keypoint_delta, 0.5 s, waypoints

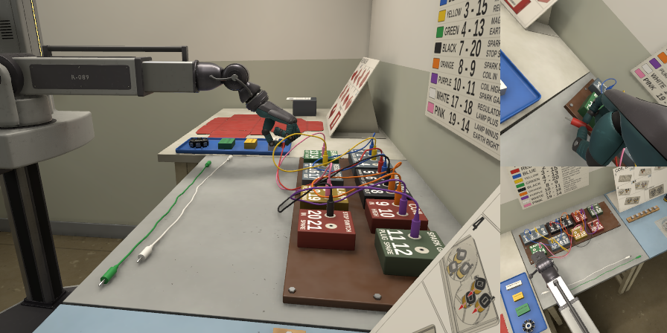R 86 264 996, 6 100 -7, 100 -6 0, 0, tips 19 37 103, 19 58 103, 7 32 72, -8 29 65, -17 31 58. Base. Camera 314, -1 30 95, 100 2 0

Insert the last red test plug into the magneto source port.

R577484536511478414511478418t500509495i502491495m500500500r500500498l501500500 B500500500
